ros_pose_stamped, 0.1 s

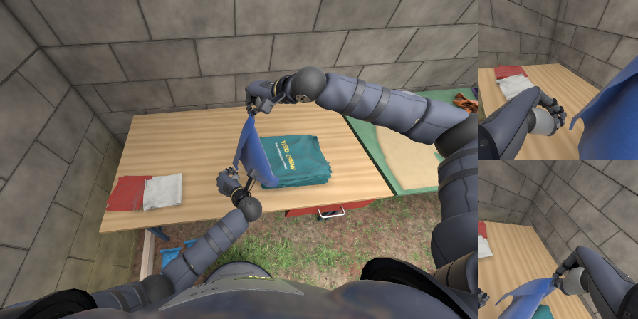R 580 -84 1203, 21 16 -97, 78 57 26, 0, tips 11 40 125, 17 50 125, 6 45 63, -10 43 56, -22 42 51. L 501 -13 968, 75 -27 -60, -37 -93 -5, 0, tips 15 -42 124, 24 -50 125, 6 -50 125, -10 -41 60, -21 -40 55. Base. Head -5 55. Camera 122 -6 1596, 57 -5 -82, -9 -100 0
right_pose: {position: {x: 0.5805, y: -0.0843, z: 1.2032}, orientation: {x: 0.451, y: 0.883, z: 0.117, w: 0.057}}
right_gripper: {position: 0.0000}
right_thumb: {thumb_x: 0.0113, thumb_y: 0.0397, thumb_z: 0.1247}
right_index: {index_x: 0.0170, index_y: 0.0502, index_z: 0.1253}
right_middle: {middle_x: 0.0065, middle_y: 0.0450, middle_z: 0.0628}
right_ring: {ring_x: -0.0098, ring_y: 0.0430, ring_z: 0.0559}
right_little: {little_x: -0.0218, little_y: 0.0416, little_z: 0.0512}
left_pose: {position: {x: 0.5014, y: -0.0131, z: 0.9685}, orientation: {x: 0.877, y: -0.179, z: 0.441, w: 0.062}}
left_gripper: {position: 0.0000}
left_thumb: {thumb_x: 0.0152, thumb_y: -0.0419, thumb_z: 0.1239}
left_index: {index_x: 0.0237, index_y: -0.0504, index_z: 0.1252}
left_middle: {middle_x: 0.0062, middle_y: -0.0500, middle_z: 0.1250}
left_ring: {ring_x: -0.0096, ring_y: -0.0410, ring_z: 0.0604}
left_little: {little_x: -0.0214, little_y: -0.0403, little_z: 0.0546}
base: {forward: 0.0000, left: 0.0000, turn_left: 0.000}
head: {pan: -0.087, tilt: 0.960}

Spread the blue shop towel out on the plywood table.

right_pose: {position: {x: 0.5804, y: -0.0842, z: 1.2033}, orientation: {x: 0.451, y: 0.883, z: 0.117, w: 0.057}}
right_thumb: {thumb_x: 0.0194, thumb_y: 0.0741, thumb_z: 0.1078}
right_index: {index_x: 0.0236, index_y: 0.0176, index_z: 0.1068}
right_middle: {middle_x: 0.0065, middle_y: 0.0442, middle_z: 0.0634}
right_ring: {ring_x: -0.0099, ring_y: 0.0433, ring_z: 0.0557}
right_little: {little_x: -0.0210, little_y: 0.0409, little_z: 0.0514}
left_pose: {position: {x: 0.5024, y: -0.0185, z: 0.9639}, orientation: {x: 0.873, y: -0.156, z: 0.456, w: 0.078}}
left_thumb: {thumb_x: 0.0153, thumb_y: -0.0442, thumb_z: 0.1226}
left_index: {index_x: 0.0230, index_y: -0.0482, index_z: 0.1244}
left_middle: {middle_x: 0.0063, middle_y: -0.0488, middle_z: 0.1240}
left_ring: {ring_x: -0.0105, ring_y: -0.0414, ring_z: 0.0596}
left_little: {little_x: -0.0211, little_y: -0.0402, little_z: 0.0547}
head: {pan: -0.085, tilt: 0.960}
